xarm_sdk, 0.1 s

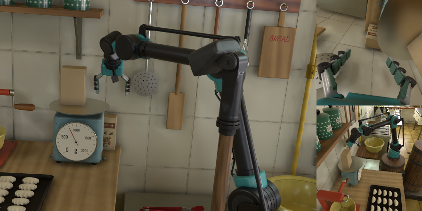R 771 447 1120, 48 -1 -88, 2 100 0, 107. Camera -1050 367 1603, 96 -6 -28, -4 -100 7
arm.set_servo_cartesian([770.9, 446.8, 1119.7, 179.8, 28.5, 178.8])
arm.set_gripper_position(781)

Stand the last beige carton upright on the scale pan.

arm.set_servo_cartesian([814.8, 458.6, 1101.9, 180.0, 27.5, 178.9])
